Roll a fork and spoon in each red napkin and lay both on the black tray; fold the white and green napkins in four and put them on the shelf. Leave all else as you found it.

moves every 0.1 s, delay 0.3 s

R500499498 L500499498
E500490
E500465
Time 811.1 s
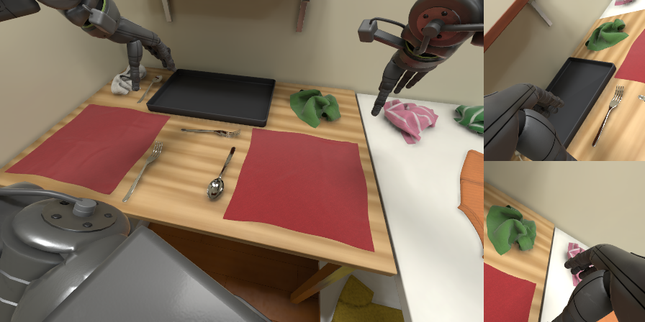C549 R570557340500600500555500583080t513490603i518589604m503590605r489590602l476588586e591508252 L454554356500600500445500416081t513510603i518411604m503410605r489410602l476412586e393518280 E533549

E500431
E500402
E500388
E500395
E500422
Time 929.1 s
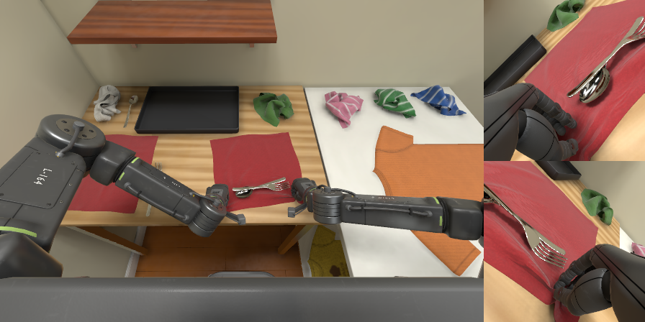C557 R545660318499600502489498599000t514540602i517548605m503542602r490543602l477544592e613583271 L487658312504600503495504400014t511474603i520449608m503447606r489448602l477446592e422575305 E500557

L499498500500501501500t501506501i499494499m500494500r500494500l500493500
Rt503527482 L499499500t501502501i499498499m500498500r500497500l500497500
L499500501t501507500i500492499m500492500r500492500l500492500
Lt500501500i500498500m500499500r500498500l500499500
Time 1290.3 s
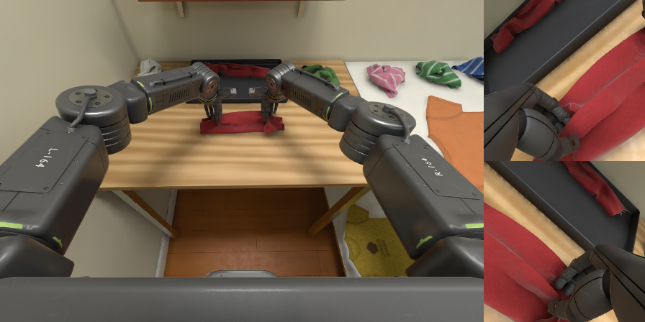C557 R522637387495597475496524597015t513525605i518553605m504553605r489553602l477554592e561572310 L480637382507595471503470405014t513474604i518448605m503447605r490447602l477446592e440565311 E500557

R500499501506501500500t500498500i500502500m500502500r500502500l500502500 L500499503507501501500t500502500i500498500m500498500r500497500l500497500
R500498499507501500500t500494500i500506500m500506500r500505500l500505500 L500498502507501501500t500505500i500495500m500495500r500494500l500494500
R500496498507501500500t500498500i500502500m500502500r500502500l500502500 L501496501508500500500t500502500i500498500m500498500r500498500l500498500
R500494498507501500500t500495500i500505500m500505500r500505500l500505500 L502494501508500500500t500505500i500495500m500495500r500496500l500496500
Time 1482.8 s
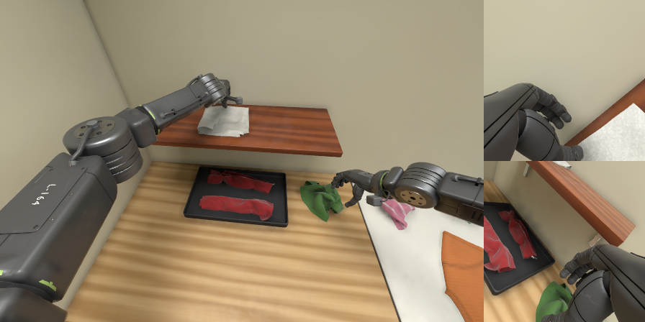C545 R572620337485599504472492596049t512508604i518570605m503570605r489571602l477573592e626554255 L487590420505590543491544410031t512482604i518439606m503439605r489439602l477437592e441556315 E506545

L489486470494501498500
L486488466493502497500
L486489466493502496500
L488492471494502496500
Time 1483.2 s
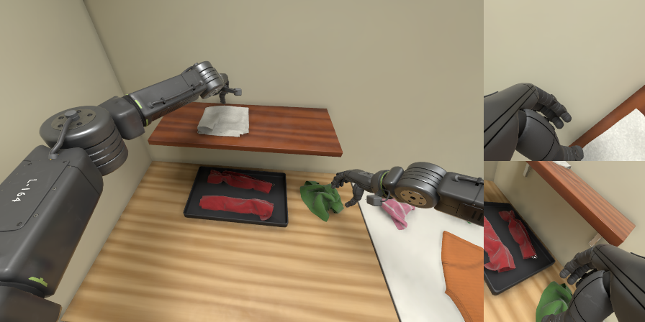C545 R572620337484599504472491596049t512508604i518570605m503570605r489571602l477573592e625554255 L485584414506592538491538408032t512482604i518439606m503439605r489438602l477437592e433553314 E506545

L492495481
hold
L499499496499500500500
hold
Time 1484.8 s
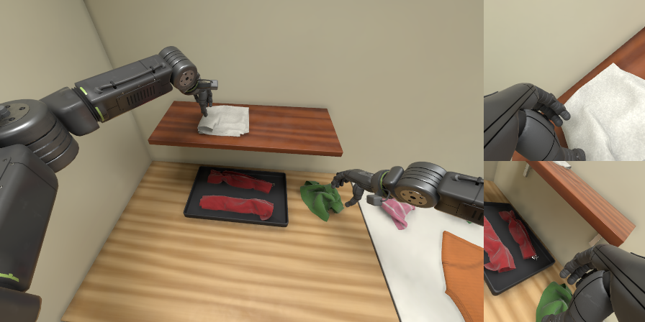C545 R572620338485599504472492596049t512508604i518570605m503570605r489571602l477573592e626554255 L472588396507600504490505401039t513487604i518435606m503435605r490434602l477433592e420549310 E506545

L501515498
L501513498
L501510498
hold
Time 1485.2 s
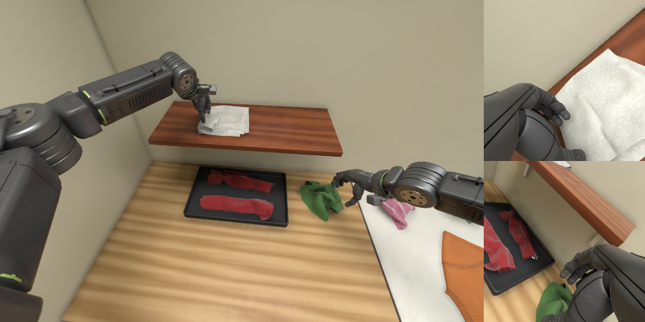C545 R572620338485599504472492596049t512508604i518570605m503570605r489571602l477573592e626554255 L471592395505600500490501401040t513487604i518435606m503435605r490434602l477433592e421550310 E506545

L500502498
hold
hold
hold
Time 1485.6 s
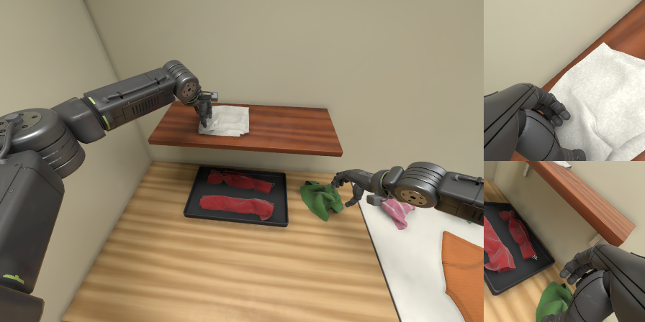C545 R572620338485599504472492596049t512508604i518570605m503570605r489571602l477573592e626554255 L472596395505600501490501401040t513487604i518435606m503435605r490434602l477433592e421552310 E506545

L500501499
L501504499
L502507498
L502508498
L501507498
L500505499
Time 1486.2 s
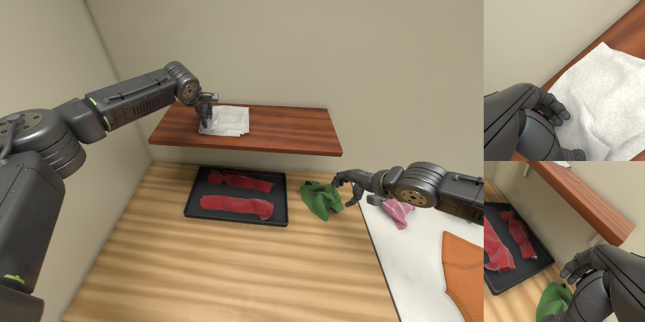C545 R572620338485599504472492596049t512508604i518570605m503570605r489571602l477573592e626554255 L472597395505600501490501401040t513487604i518435606m503435605r490434602l477433592e421553311 E506545

hold
L500503499
hold
hold
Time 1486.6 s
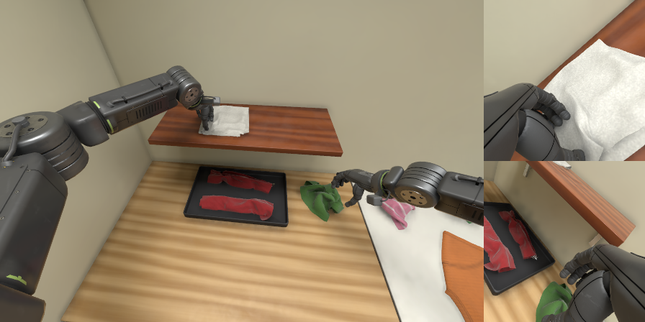C544 R572620338485599504472491596049t512508604i518570605m503570605r489571602l477573592e626554255 L473599395505600501490501401040t512487604i518435606m503435605r490434602l477433592e422554311 E506545

hold
L499497498502500499500t501501501
L499492497503500499500
L499484496505500498500
L498479495505500498500
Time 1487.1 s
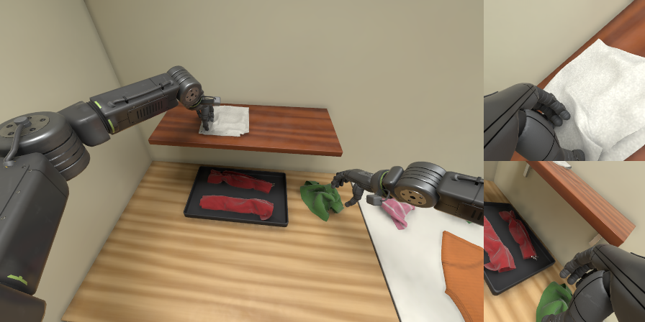C544 R572620338485599504472491596049t512508604i518570605m503570605r489571602l477573592e626554255 L473599395505600500490501401040t512487604i518435606m503435605r490434602l477433592e422554311 E506545

L498477494506500498500t500500499
L498478492506501498500
L500481487506502497500
L500483481507504497500
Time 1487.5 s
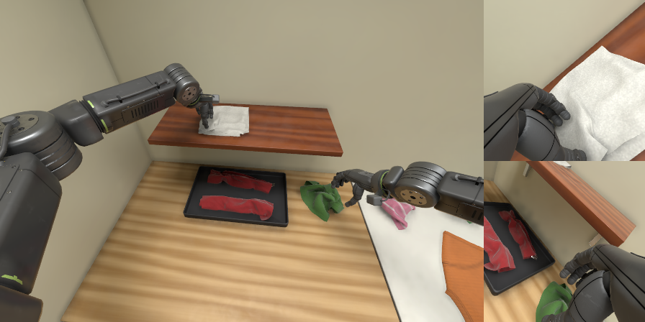C545 R572620337485599504472492596049t512508604i518570605m503570605r489571602l477573592e626554254 L473594394507600506490506401041t513488605i518435606m503434605r490434602l477433592e418552309 E506545

L501486471507506496500
L502487463508508496500e468498481
L503488457507509495500
L503489456507510495500
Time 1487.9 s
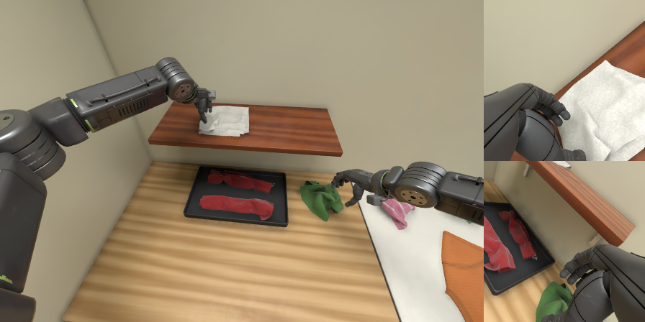C545 R572620338485599504472491596049t512508604i518570605m503570605r489571602l477573592e626554255 L473588391510599512488513402040t513487604i518435606m503434605r490434602l477433592e413551307 E506545

L503492461505509495500
L502493468504508496500
L502496480
L501499490501503499500
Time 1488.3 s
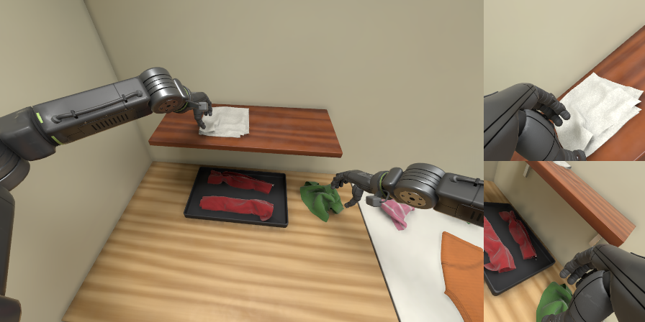C544 R572621338484599504472491596049t512508604i518570605m503570605r489571602l477573592e626554255 L474584377517596521478525406041t513487604i518435606m503434605r490434602l477432592e400552298 E506545

hold
hold
L499499499
R500500499 L500499497
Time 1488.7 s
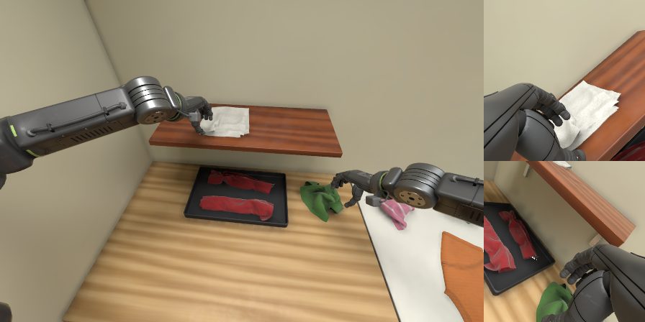C544 R572621338485599504472492596049t512508604i518570605m503570605r489571602l477573592e626554255 L475583371521595523474528408041t513487604i518435606m503434605r490434602l477432592e397553296 E506545

R504503501500500499500 L505500491500502499500
R508507504500499498500 L512502483499504498500
R512512507500499497500 L519504474499506498500
R514515509499498496500 L524505469498508497500
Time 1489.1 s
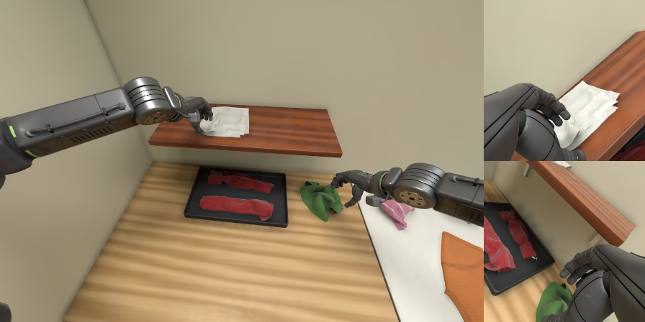C544 R572621338485599504472491596049t512508604i518570605m503570605r489571602l477573592e626554255 L475583370521595523473528408041t513487604i518435606m503434605r490434602l477432592e397553296 E506545

R515516510499498495500 L525506467498508496500
R515517511499499495500t500501500i500499500r500499500l500499500 L523508469498507496500i500499500m500499500r500499500l500499500e501504501
R512517511500499495500m500499500l500500499 L519514473497504496500e502504502
R510518511500499496500t500503500i500497500m500497500r500497500l500499500 L516522478496502495500t500502500i500498500m500498500r500498500l500498500
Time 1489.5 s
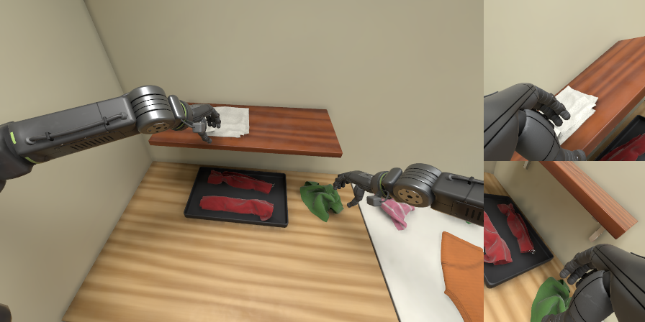C544 R577626341489599503470494595049t512508604i518570605m503570605r489571602l477573592e625555258 L483585360526595519466528410041t513487604i518435606m503434605r490434602l477432592e397555295 E506545

R509519511500499496500t500505500m500499500l500497500 L514532481494501494500i500498500
R508520512499500496500t501513499i500494500m500497500r500495500l500494500 L512540483492501494500t500503500i500497500m500498500r500498500l500497500
R508520512499500496500t500503500i500497500m500496500l500496500 L510546484491501494500m500497500r500497500
R506518512500500496500t500506500i500496500m500497500r500496500l500496500 L509547486492500494500t500502500i500498500l500498500
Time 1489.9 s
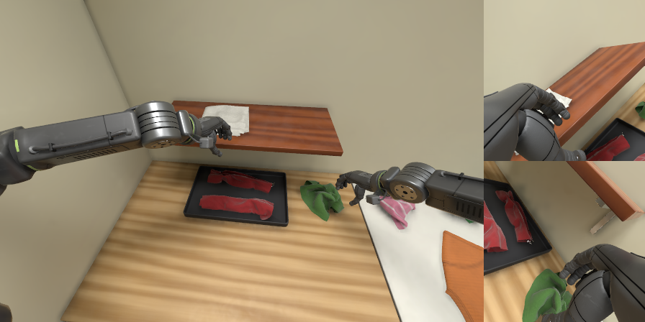C544 R581631346494600502468496595045t512511605i518568605m503569605r489569602l477572592e623556262 L490590352532594514465526410043t513489604i518433606m503433605r490432602l477431592e397556296 E506545

R505515509500499497500t500498500l500499500e491503515 L508541488493500495500t500502500i500498500m500498500r500498500l500499500
R504512506500499497500t500504500i500497500m500499500l500498500 L506532490495500496500
R503507503t500498500i500499500m500498500 L504519493497500498500
R501503501i500501500
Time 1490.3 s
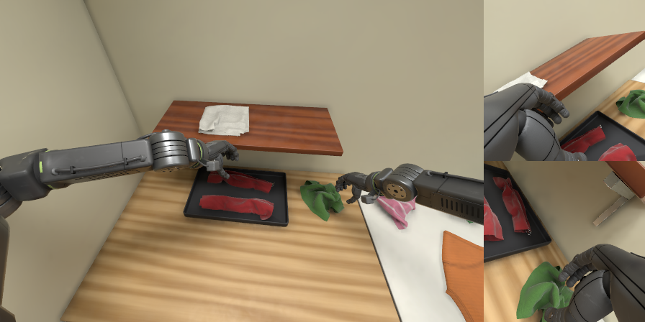C545 R584638350498600501468498595034t513518604i518563605m503566605r489564602l477566592e620559267 L494606347539592505466519408048t513491604i518430606m503430605r490430602l477428592e398565295 E506545

Ri500501500 L500502498
hold
hold
hold
